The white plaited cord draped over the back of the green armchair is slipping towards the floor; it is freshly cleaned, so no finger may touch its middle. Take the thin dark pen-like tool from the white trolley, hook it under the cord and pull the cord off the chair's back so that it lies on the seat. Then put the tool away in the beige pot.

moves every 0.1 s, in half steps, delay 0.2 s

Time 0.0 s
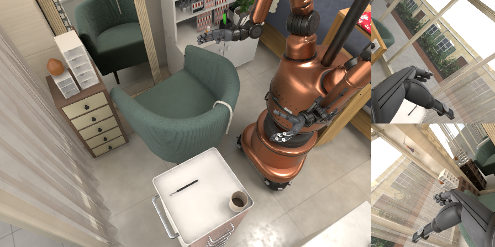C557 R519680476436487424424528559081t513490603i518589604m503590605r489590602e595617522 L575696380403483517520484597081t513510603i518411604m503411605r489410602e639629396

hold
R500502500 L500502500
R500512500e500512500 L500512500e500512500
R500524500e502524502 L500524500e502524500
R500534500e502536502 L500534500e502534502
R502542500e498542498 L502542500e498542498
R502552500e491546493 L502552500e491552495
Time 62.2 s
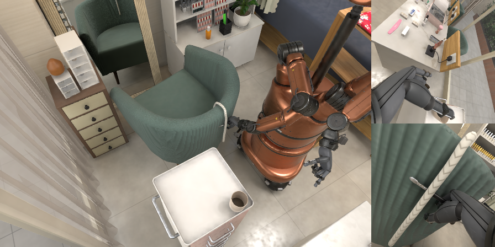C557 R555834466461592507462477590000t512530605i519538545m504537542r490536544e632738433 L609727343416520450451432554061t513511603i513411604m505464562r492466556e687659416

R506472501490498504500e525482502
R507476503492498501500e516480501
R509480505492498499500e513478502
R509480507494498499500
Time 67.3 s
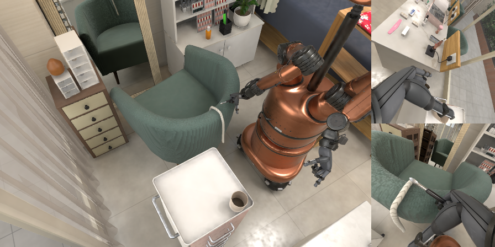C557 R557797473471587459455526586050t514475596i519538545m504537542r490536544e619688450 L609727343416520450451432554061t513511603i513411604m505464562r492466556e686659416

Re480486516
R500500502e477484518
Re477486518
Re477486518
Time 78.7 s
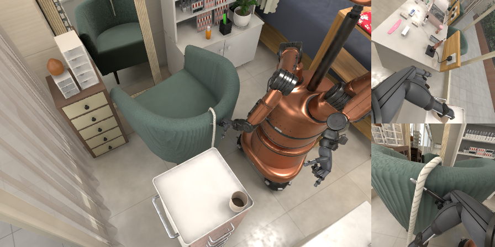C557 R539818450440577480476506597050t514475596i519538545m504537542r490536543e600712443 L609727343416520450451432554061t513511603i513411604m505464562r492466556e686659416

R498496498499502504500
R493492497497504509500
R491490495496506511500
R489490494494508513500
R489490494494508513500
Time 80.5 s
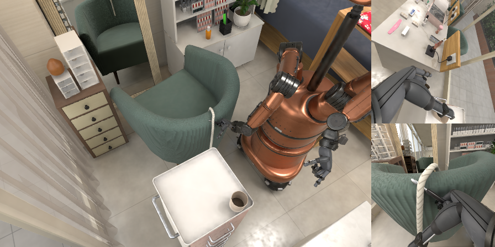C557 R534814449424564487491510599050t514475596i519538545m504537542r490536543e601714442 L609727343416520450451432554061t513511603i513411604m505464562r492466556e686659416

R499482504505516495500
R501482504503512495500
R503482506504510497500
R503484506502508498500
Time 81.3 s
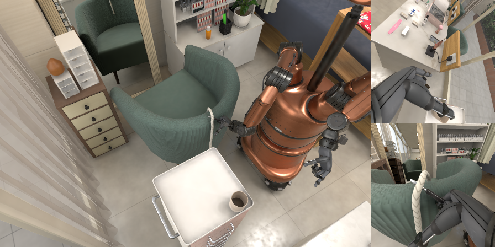C557 R534808451426567501507506600050t514475596i519538545m504537542r490536543e595711446 L609727343416520450451432554061t513511603i513411604m505464562r492466556e686659416

hold
hold
hold
hold
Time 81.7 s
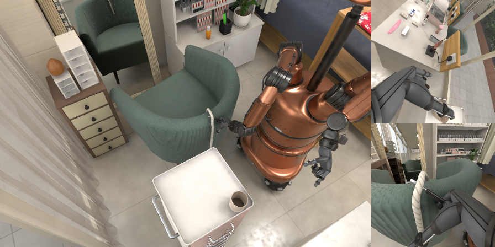C557 R534808451426568502507505600050t514475596i519538545m504537542r490536543e595711446 L609727343416520450451432554061t513511603i513411604m505464562r492466556e686659416

hold
hold
hold
R500492502498500502500
R498486502497498507500
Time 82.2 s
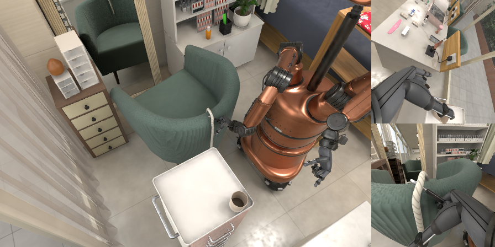C557 R534808451426568502507505600050t514475596i519538545m504537542r490536543e595711446 L609727343416520450451432554061t513511603i513411604m505464562r492466556e686659416

R498482502495498507500
R498480502495496507500
R496476503495492507500
R497476507493490507500e526478498
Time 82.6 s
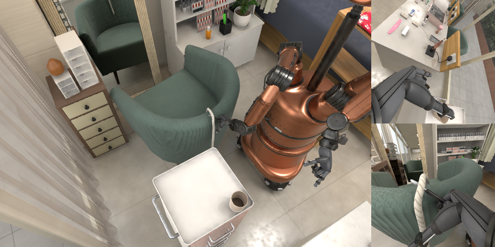C557 R533805451423564498505509599050t514475596i519538545m504537542r490536543e597708446 L608727343416520450451432554061t513511603i513411604m505464562r492466556e686659416

R497476509493488507500
R498476511495488505500
R497478509495488505500
R499482506495490505500
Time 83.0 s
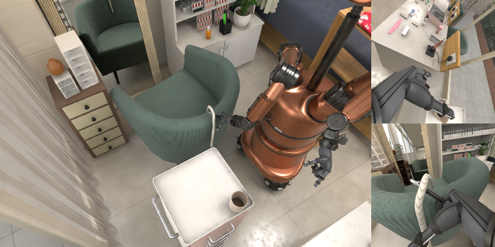C557 R533800452421560489496514599050t514475596i519538545m504537542r490536543e602703446 L609727343416520450451432554061t513511603i513411604m505464562r492466556e687659416

R501488504496494503500
hold
hold
hold
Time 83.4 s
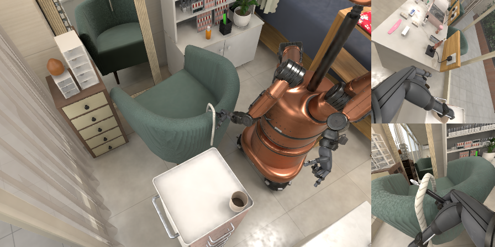C557 R533798453421558483491516598050t514475596i519538545m504537542r490536543e605701446 L609727343416520450451432554061t513511603i513411604m505464562r492466556e687659416

R499488506498496498500
R498476513495490495500
R497466517493486493500
R497462517493484493500
R497460517493482493500
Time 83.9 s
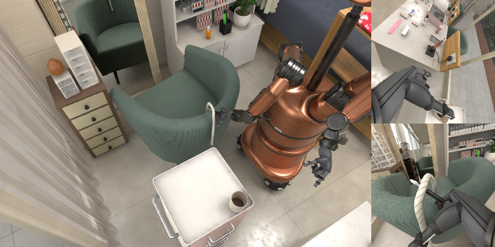C557 R532795454423560478487519597050t514475596i519538545m504537542r490536543e606696449 L609727343416520450451432554061t513511603i513411604m505464562r492466556e687659416

R497460519491482493500
R499460518491482493500
R501460518491484493500e507454537
R501460518493484493500e496450547
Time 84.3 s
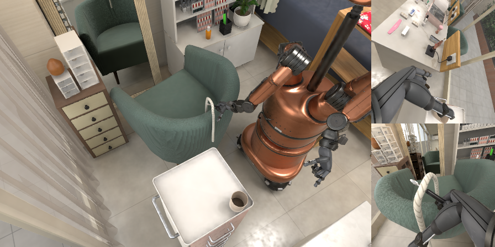C557 R531787458430562464475526593050t514475596i519538545m504537542r490536543e609686455 L609727343416520450451432554061t513511603i513411604m505464562r492466556e687659416

R499460516493484493500e488448557
R499460516493486495500e488452561
R498462514493488495500
R500464510495490495500
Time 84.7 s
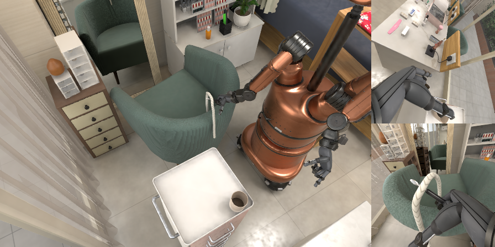C557 R532778461438562452466533588050t514475596i519538545m504537542r490536543e607675466 L608727343416520450451432554061t513511603i513411604m505464562r492466556e686659416

R500470510495492495500
R499482504
R498494502500498500500
R500498500
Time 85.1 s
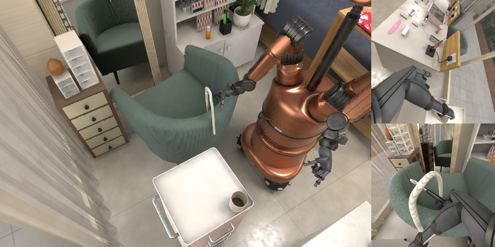C557 R532771463444563446461538584050t514475596i519538545m504537542r490536543e607669475 L609727343416520450451432554061t513511603i513411604m505464562r492466556e687659416

hold
hold
hold
hold
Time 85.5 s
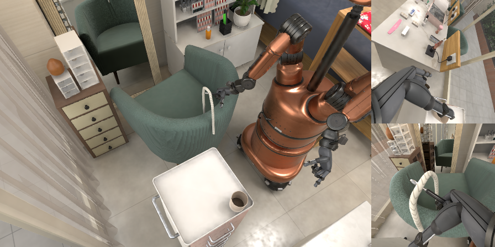C557 R531771463444563446461538584050t514475596i519538545m504537542r490536543e607669475 L609727343416520450451432554061t513511603i513411604m505464562r492466556e687659416

hold
hold
hold
hold
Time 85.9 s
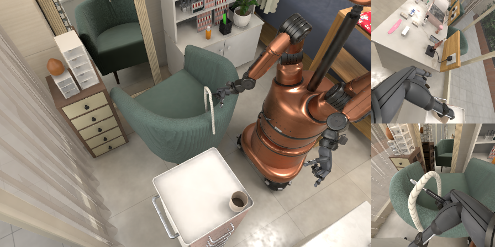C557 R531771463444563446461538584050t514475596i519538545m504537542r490536543e607669475 L609727343416520450451432554061t513511603i513411604m505464562r492466556e687659416

R500498500498500502500
R498494500499500504500
R496490501499502506500
R496486499498502511500
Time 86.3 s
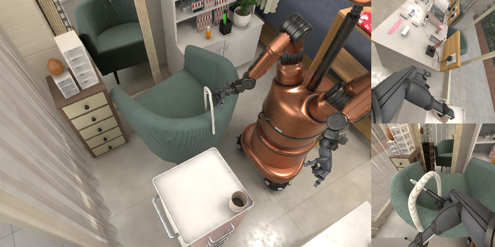C557 R531771463444562445460538584050t514475596i519538545m504537542r490536543e606669476 L609727343416520450451432554061t513511603i513411604m505464562r492466556e687659416

R494480499496500513500
R490474502496500513500
R489466504496500513500
R489458506496500511500
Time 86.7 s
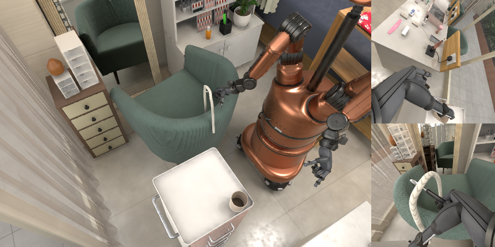C557 R530768462439556444458537583050t514475596i519538545m504537542r490536543e606668478 L609727343416520450451432554061t513511603i513411604m505464562r492466556e687659416

R487452506497500509500
R487448508499498506500
R485446509501496504500
R483444509500496502500
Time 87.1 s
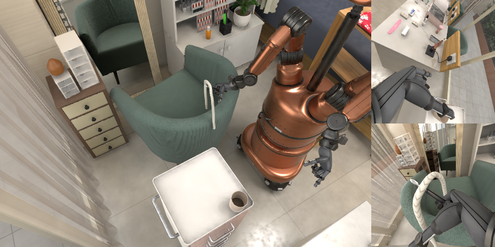C557 R527760463435551443456536582050t514475596i519538545m504537542r490536543e608665483 L609727343416520450451432554061t513511603i513411604m505464562r492466556e687659416

R484446511500494502500
R483448517500492502500
R478456524502492502500
R473464531502492502500
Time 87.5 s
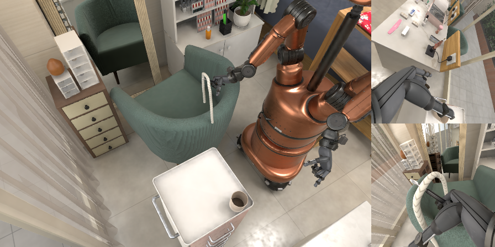C557 R523747466437550441452534580050t514475596i519538545m504537542r490536543e613660493 L609727343416520450451432554061t513511603i513411604m505464562r492466556e686659416

R470472540502490502500
R468482548502488500500
R467490553502486500500
R467496554502486502500
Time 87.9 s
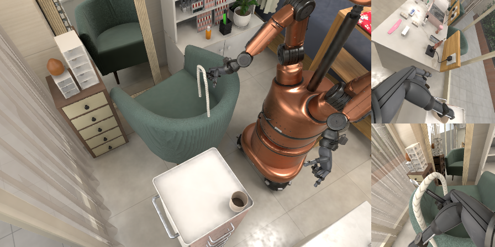C557 R518740473441550437446533577050t514475596i519538545m504537542r490536543e611658505 L609727343416520450451432554061t513511603i513411604m505464562r492466556e687659416

R471502554502486502500
R474504551500488500500
R480506546500488500500
R483508544502488500500
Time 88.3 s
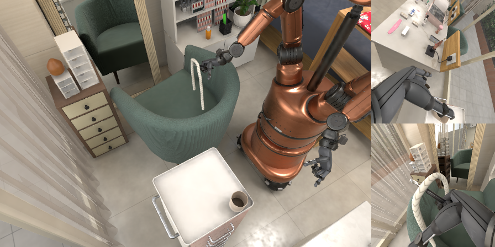C557 R511740484447551432438532572050t514475596i519538545m504537542r490536543e605659519 L609727343416520450451432554061t513511603i513411604m505464562r492466556e687659416

R486510539502490500500
R490510534500492500500
R491510530500492500500
R493510530500492500500
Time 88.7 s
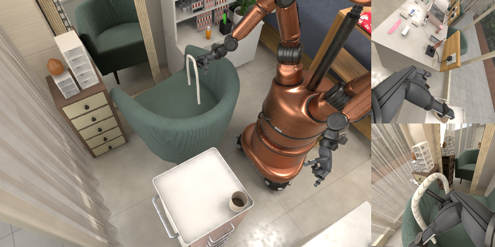C557 R507742493453551428433531567050t514475596i519538545m504537542r490536543e602661527 L609727343416520450451432554061t513511603i513411604m505464562r492466556e687659416

R493508528500492500500
R492508526502492500500
R492508526502492500500
R492510526500492500500
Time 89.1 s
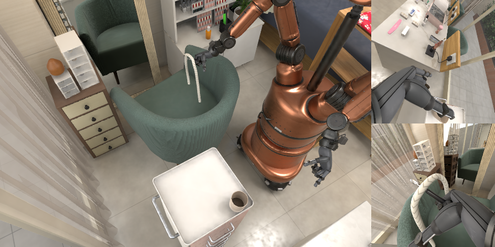C557 R506744498457551426429532563050t514475596i519538545m504537542r490536543e600663532 L609727343416520450451432554061t513511603i513411604m505464562r492466556e687659416

R492508526500492500500
R494508525500494500500
R494508523502494500500
R494506521502494500500
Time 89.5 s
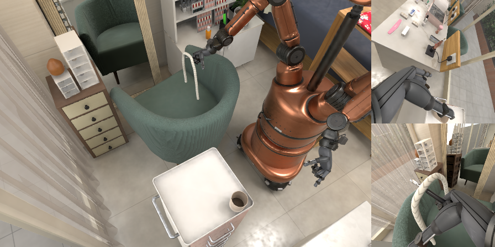C557 R504746504462552423425532559050t514475596i519538545m504537542r490536543e598665536 L608727343416520450451432554061t513511603i513411604m505464562r492466556e687659416

R494506521500494500500
R495506519500494500500
R496504513
R499502508500498500500
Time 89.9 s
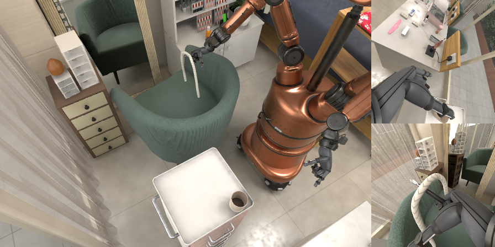C557 R503747508465552422423532556050t514475596i519538545m504537542r490536543e596666538 L609727343416520450451432554061t513511603i513411604m505464562r492466556e687659416

hold
R500498502
hold
hold
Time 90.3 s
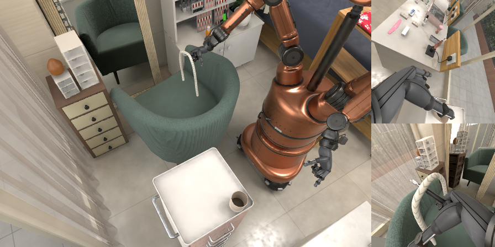C557 R503748510467552421422532554050t514475596i519538545m504537542r490536543e595667539 L609727343416520450451432554061t513511603i513411604m505464562r492466556e687659416

hold
hold
hold
R499500504
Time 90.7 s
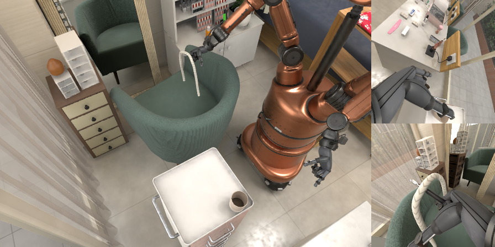C557 R503748510467552421422532554050t514475596i519538545m504537542r490536543e595667539 L609727343416520450451432554061t513511603i513411604m505464562r492466556e687659416

R497502509498500498500
R494504513495500497500
R491506518493502495500
R488510522491504493500
R485514529488506492500
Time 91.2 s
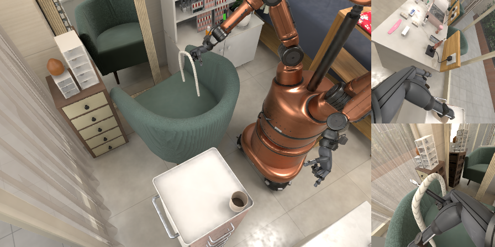C557 R502749511467551421423534554050t514475596i519538545m504537542r490536543e595668539 L609727343416520450451432554061t513511603i513411604m505464562r492466556e687659416

R482518536488510492500
R478520538488512492500
R477522541489516494500
R477524541491520495500
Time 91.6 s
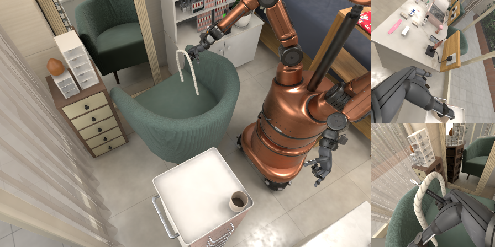C557 R498753518466546418429544554050t514475596i519538545m504537542r490536543e589672541 L609727343416520450451432554061t513511603i513411604m505464562r492466556e687659416

R477526541493524497500
R477528541493526497500
R478528536493526497500
R476526535494526499500
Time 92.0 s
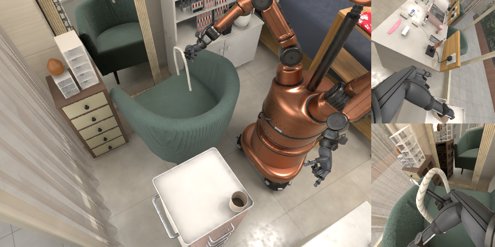C557 R492758527455542421439550561050t514475596i519538545m504537542r490536543e584676542 L609727343416520450451432554061t513511603i513411604m505464562r492466556e687659416

R477526532494526501500
R477528532494526501500
R477526532496526499500
R477526532496528499500
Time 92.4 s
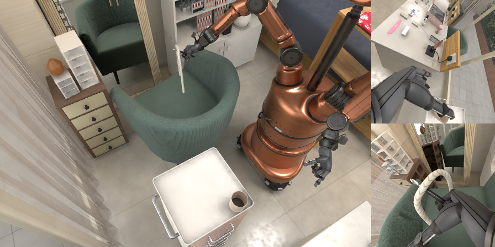C557 R487764534441539429452554569050t514475596i519538545m504537542r490536543e579680541 L609727343416520450451432554061t513511603i513411604m505464562r492466556e687659416

R477526530494528501500
R475526529494526503500
R475528531496526501500
R475530531496526501500
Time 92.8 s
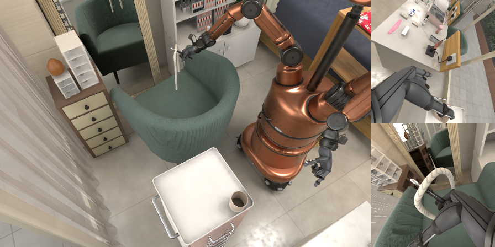C557 R481770542428536440467558575050t514475596i519538545m504537542r490536543e573685537 L609727343416520450451432554061t513511603i513411604m505464562r492466556e687659416

R475534531494526501500
R475536533494526503500
R476538535494526503500
R474540535494526503500
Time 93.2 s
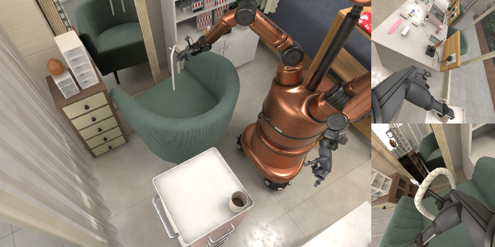C557 R475778549418533454481561577050t514475596i519538545m504537542r490536543e566692533 L609727343416520450451432554061t513511603i513411604m505464562r492466556e687659416

R473542533496526503500
R473542533496526503500
R473542533494524503500e469558475
R476542535494524503500
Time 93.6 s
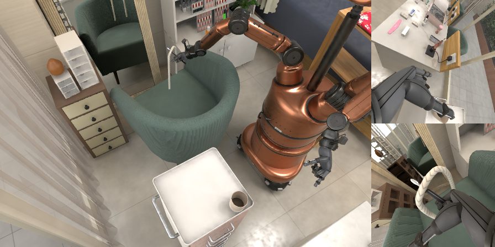C557 R470786556411531467493563577050t514475596i519538545m504537542r490536543e560700530 L609727343416520450451432554061t513511603i513411604m505464562r492466556e687659416

R475540531496522503500
R477540528496522503500
R480540526496520503500
R483538521496516503500
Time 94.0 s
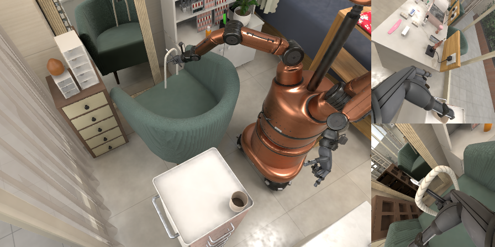C557 R463796564405527483506567574050t514475596i519538545m504537542r490536543e553716525 L608727343416520450451432554061t513511603i513411604m505464562r492466556e686659416

R488534514498514502500
R490534512498512502500
R491534508498510502500
R494532511498508502500
